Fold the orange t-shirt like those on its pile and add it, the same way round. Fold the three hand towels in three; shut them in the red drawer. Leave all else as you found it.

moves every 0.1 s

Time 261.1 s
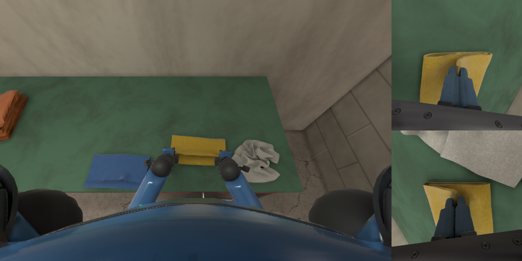C560 R532691325504582557494557418006e567645221 L469691329504582557506443582005e432646224 E500560

R500505493 L500505494
R500503496 L500503497
hold
hold
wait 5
R500500499500500500506 L500500500500500500510
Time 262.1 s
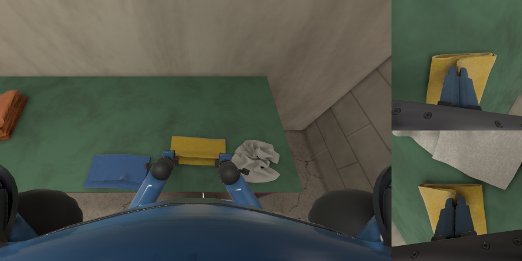C560 R532693323504582557494557418006e568644220 L469693328504582557506443582005e431645222 E500560

R500501499500500500515 L500500499500500500516
R500501498 L500501498
R500500497500500500522 L500501498501500500525
R500500497 L500500497
R500500497501500500509 L500500496500500500513
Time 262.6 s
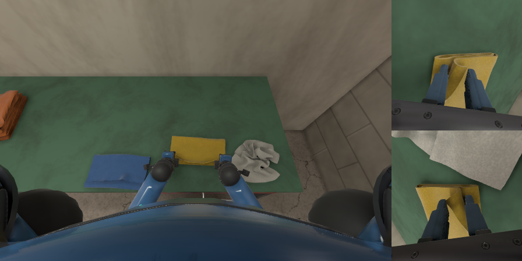C560 R532693322504582557494557418036e569644219 L469693326504582558506442581036e430645222 E500560

R499500496 L500500496
R499500496500500500500 L499500496
R500499495 L499499495
R500499494499500500500 L499499494499500500500
R500499493 L500499493
